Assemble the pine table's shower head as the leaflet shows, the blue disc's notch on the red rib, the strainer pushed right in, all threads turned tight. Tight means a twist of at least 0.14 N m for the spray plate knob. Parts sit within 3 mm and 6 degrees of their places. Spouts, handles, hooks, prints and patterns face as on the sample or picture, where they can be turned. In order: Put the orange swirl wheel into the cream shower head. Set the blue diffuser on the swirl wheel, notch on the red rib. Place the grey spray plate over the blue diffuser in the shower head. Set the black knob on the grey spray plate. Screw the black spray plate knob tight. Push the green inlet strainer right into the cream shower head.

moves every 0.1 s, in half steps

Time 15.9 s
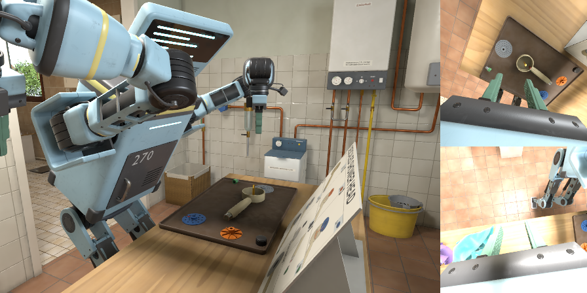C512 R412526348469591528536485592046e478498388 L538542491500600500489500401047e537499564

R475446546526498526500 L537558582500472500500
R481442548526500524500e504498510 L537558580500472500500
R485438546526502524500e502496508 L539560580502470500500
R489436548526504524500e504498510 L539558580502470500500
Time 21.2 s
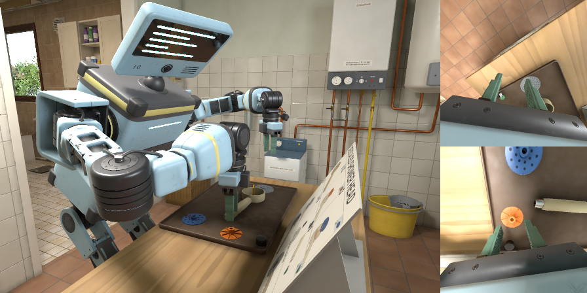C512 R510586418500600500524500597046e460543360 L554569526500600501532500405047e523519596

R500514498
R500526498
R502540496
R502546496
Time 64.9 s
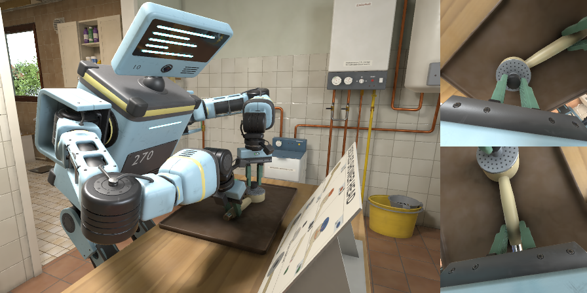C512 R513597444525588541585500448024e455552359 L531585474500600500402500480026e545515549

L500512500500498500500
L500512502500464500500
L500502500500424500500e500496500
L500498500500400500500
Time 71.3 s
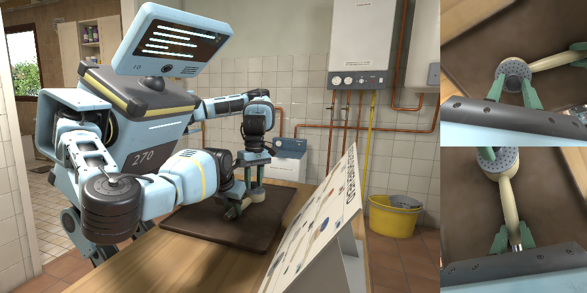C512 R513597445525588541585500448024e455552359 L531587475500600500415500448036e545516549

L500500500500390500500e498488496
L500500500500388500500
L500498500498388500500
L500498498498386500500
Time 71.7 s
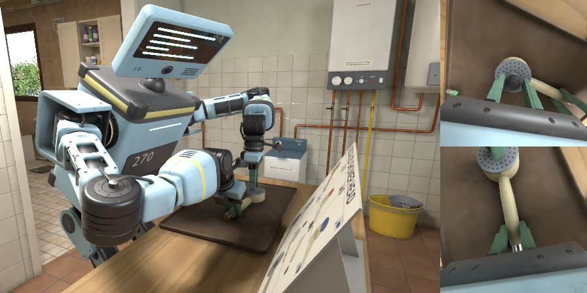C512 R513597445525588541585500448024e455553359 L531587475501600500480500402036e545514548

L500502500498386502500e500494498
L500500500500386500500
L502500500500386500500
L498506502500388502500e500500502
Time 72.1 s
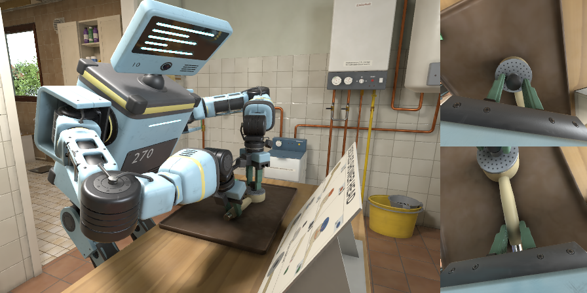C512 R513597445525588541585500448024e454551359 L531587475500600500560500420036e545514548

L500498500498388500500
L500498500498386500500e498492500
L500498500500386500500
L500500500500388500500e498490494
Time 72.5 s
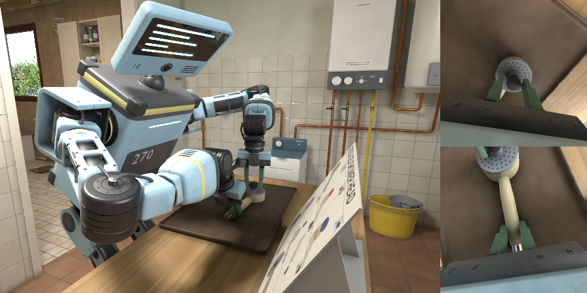C512 R513597445525588541585500448024e455552359 L531587475500600500600500491036e545512548

L500500500500388500500
L500500500498386500500
L500498500498386500500e498492500
L500500500500386500500
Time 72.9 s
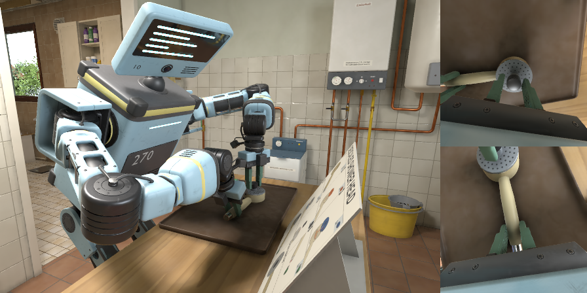C512 R513597445525588541585500448024e455552359 L531587475500600500574500568036e545511548

L500500500500386500500e498490494
L500502500500386500500
L500500500498388500500
L500500500498388500500e498490500
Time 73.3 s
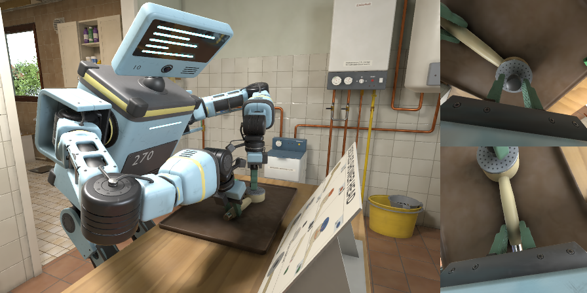C512 R513597445525588541585500448024e455552359 L531587475501600500499500600036e544510547

L500500500500388500500
L500500500500392502500
L500500498500402502486e498488496
L500500500500438500500
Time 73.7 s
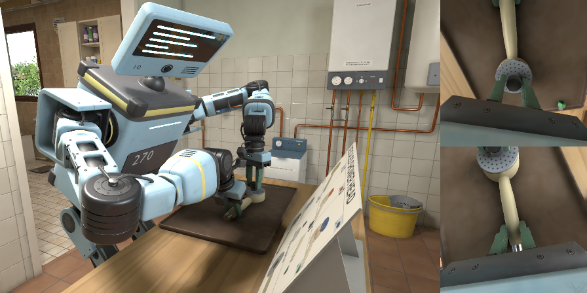C512 R513597445525588541585500448024e455552359 L531587475500600500437500577031e544507546

L500498500500482500500
L500500500500534500500
L500500500500576500500
L500500500500602500493
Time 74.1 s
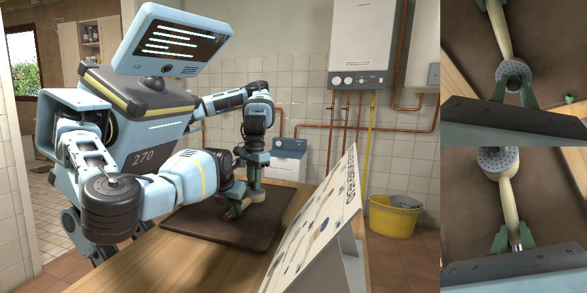C512 R513597445525588541585500448024e455552359 L531587475500600500451500587027e544508546

L500500500500612498500e502508504
L500500500500612498504
L500500500500612498500e500504500
L500500500502614500500
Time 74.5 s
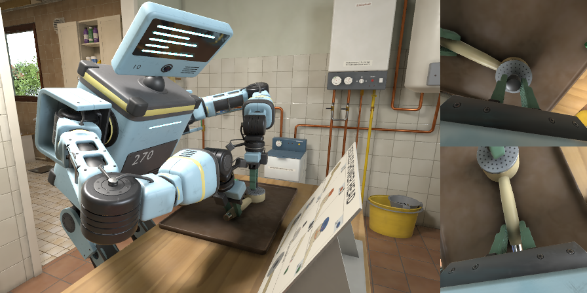C512 R513597444525588541585500448024e455552359 L531587475500600500540500592027e544510547

L500500500502614500500
L500500498500614500500e500502498
L500500500500614500500
L500500500500614498500
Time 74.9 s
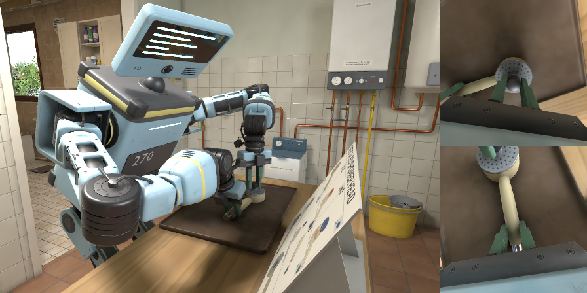C512 R513597444525588541585500448024e455553359 L531587475500600500595500531027e545511548

L500500498500614498500e502506500
L500500498500612498500
L500500498500612498500
L498502500500614500500e500504496
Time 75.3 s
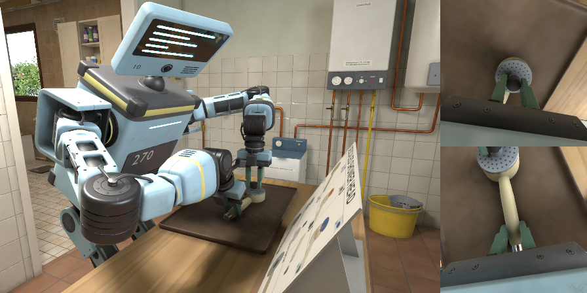C512 R513597444525588541585500448024e455552359 L531587475500600500587500451027e545513548

L500500500500614500500
L500500498500614498500
L500500498500614498500
L498500498500614498500e500500498
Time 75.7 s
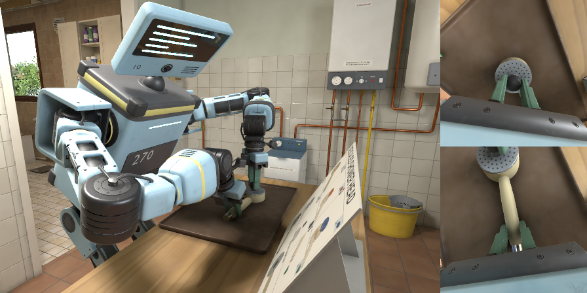C512 R513597444525588541585500448024e455552359 L532587475500600500521500402027e545514548

L498500500500612500500
L498500500500614500500
L500500500500614500500e500504498
L500500498502614500500
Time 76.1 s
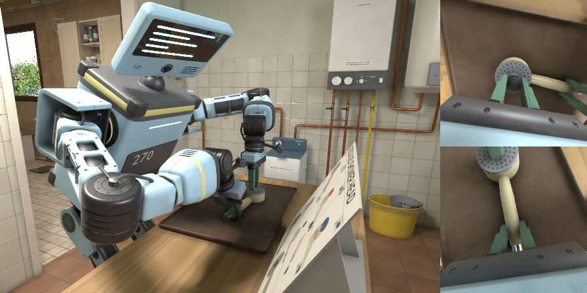C512 R513597445525588541585500448024e455552359 L532587475500600500442500419027e545515548

L500500498502612500500
L498500500500606500500e500504500
L500500500500596498500
L500500500500560498500
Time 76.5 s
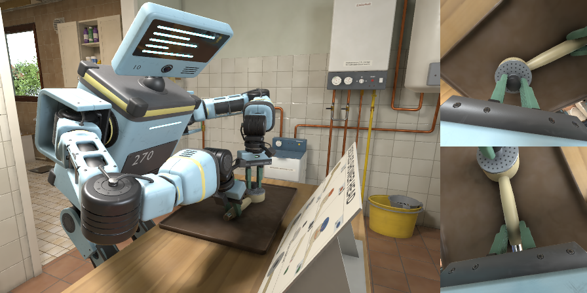C512 R513597445525588541585500448024e455552359 L531587475500600500404500473027e545516549

L500500500
hold
hold
L500500500500502500510
L500500500500498500509
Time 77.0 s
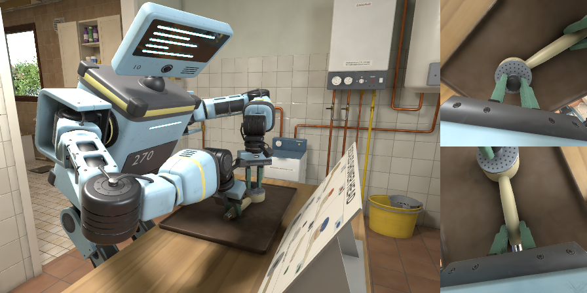C512 R513597445525588541585500448024e455552359 L531587475500600500402500482028e545516549

L500500500500464500500
L500500500500424500500e500494498
L500500500500400500500
L500500500500390500500e498492496
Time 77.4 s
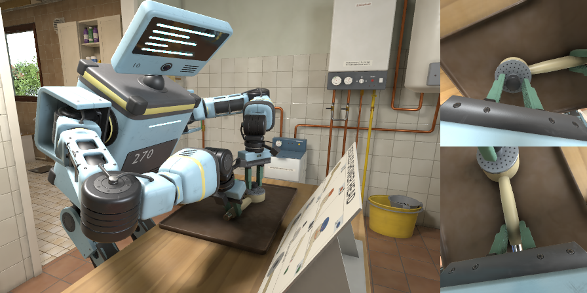C512 R513597444525588541585500448024e455551359 L531587475500600500420500440036e545515548

L500502500500386500500
L500498500500386500500
L500498500498388500500e498490500
L500500500498388500500
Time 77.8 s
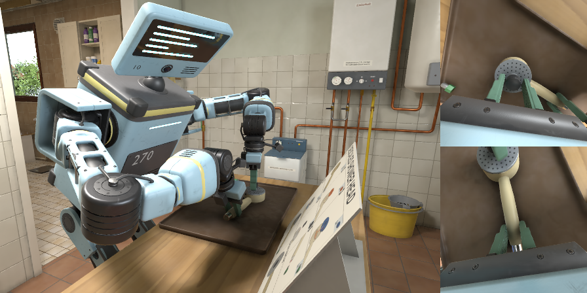C512 R513597445525588541585500448024e455552359 L531587475500600500491500400036e545514548

L500500500500386500500
L500500500500386500500e500496498
L500500500498386500500
L500500500498388500500e498490500
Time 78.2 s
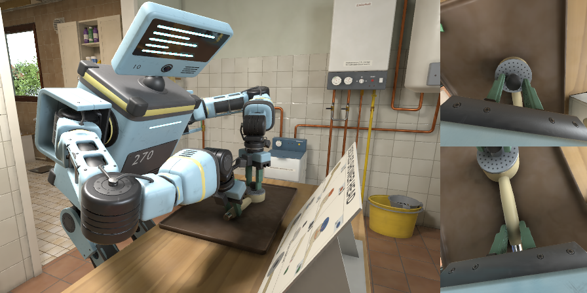C512 R513597445525588541585500448024e455552359 L531587475501600500568500427036e545513548

L500500500500388502500
L500498500500386500500
L500500500498386500500e498492498
L500502500498388500500
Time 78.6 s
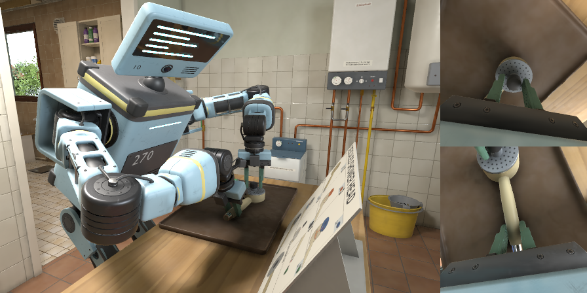C512 R513597445525588541585500448024e455552359 L531587475500600500600500491036e545512548

L500500500500388500500
L500500500500386500500e500496500
L500500500500386500500
L500500500498386500500e498492498
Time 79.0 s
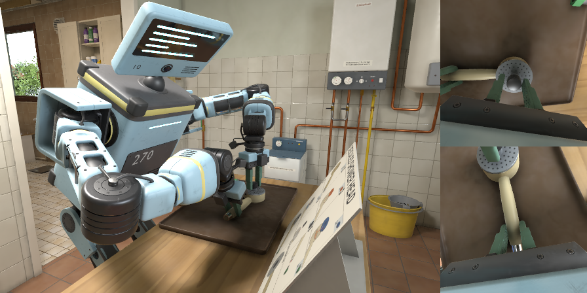C512 R513597445525588541585500448024e455552359 L531587475500600500566500575036e545511547

L500500500498388500500
L500498500500388500500e498488496
L500500500500386502500
L500500500498388500500
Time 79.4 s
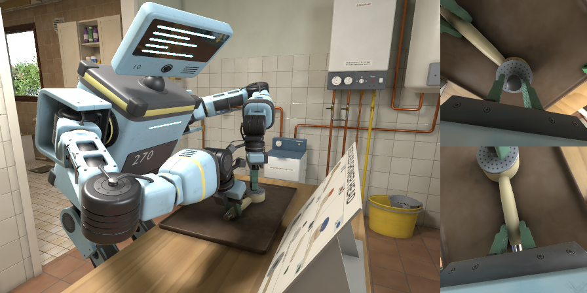C512 R513597445525588541585500448024e455552359 L531587475500600500489500599036e544509547

L500500500500392500500e498488498
L500500500500404500486
L500500498500438500500
L500500500500482500500
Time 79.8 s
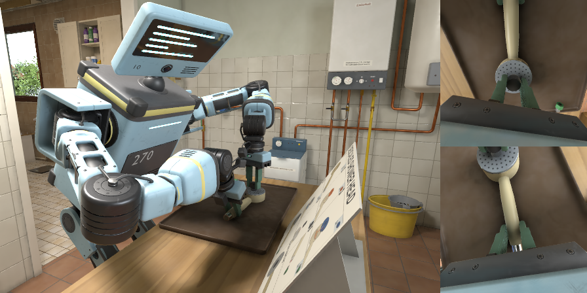C512 R513597444525588541585500448024e455552359 L531587475500600500433500574027e544508546

L500500500500534500500
L500500500500578500494
L500500500500602500500e500502502
L500500500500610500500
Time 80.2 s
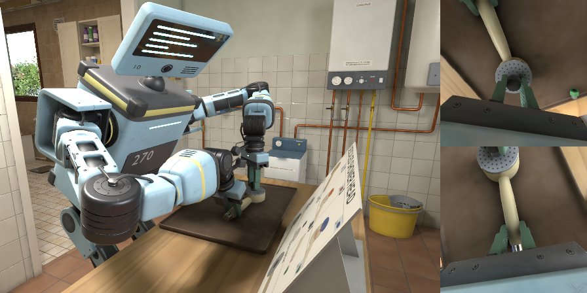C512 R513597445525588541585500448024e455552359 L531587475500600500461500592026e544509547

L500500500500612500500
L500500500500614500500
L500500500502614498500e502506502
L500500500502614498500
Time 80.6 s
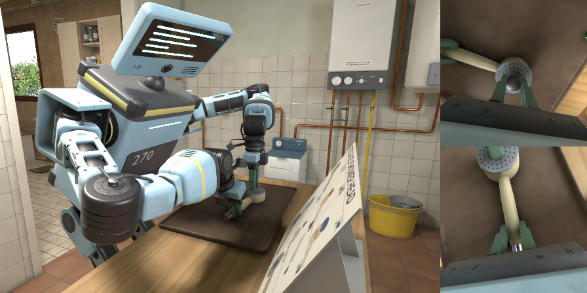C512 R513597445525588541585500447024e455552359 L531587475500600500550500586026e545511547

L500500498502612500500e500500496
L500502500502612500500
L500500500500614500500
L500500500500614500500e502506502
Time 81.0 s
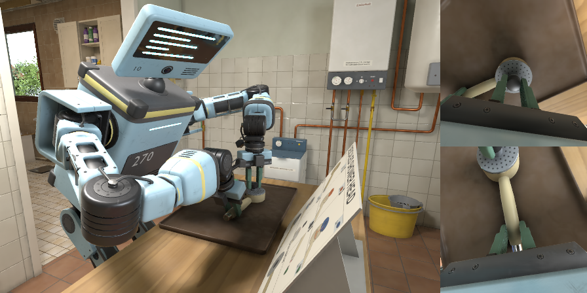C512 R513597444525588541585500448024e455553359 L531587475500600500598500521026e545512548

L500500498502614498500
L500502498500614498500
L498504500500614500500e500506500
L498500500500614500500
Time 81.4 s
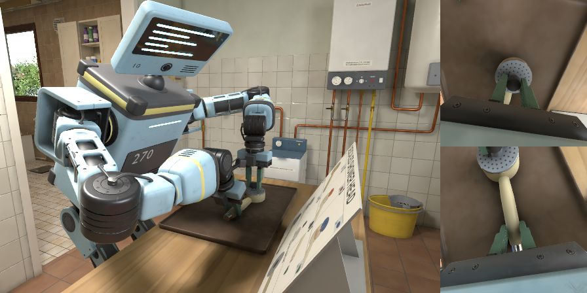C512 R513597444525588541585500448024e455552359 L532587475500600500587500450026e545513548

L498500498500614500500
L500500498500612498500e500500496
L500500498500612498500
L498502500500614500500
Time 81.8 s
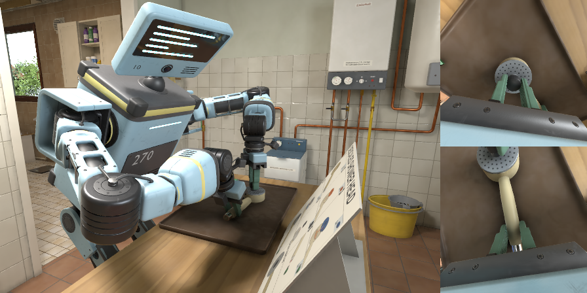C512 R513597444525588541585500448024e455552359 L532587475500600500521500402026e545514548

L498502500502614500500e502508500
L500502500500614500500
Re502498500 L500502500500614500500e500500498
L500502500502612500500
